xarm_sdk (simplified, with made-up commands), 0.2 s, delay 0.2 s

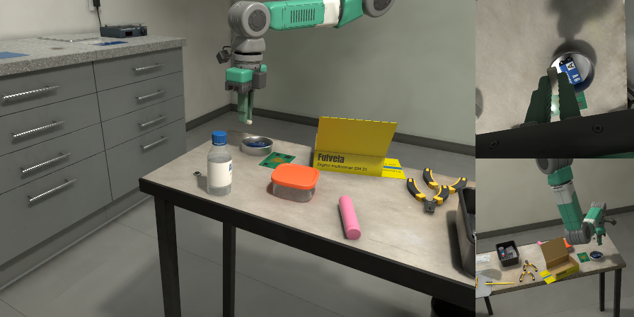R 317 -125 93, 0 -1 -100, -90 -43 0, 11. Base. Camera 782 582 362, -49 -77 -41, -85 53 2
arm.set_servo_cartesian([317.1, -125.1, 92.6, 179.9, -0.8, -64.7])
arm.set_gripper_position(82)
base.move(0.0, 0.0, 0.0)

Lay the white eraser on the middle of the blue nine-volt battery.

arm.set_servo_cartesian([287.1, -112.5, 77.6, 179.9, -0.3, -51.4])
arm.set_gripper_position(0)
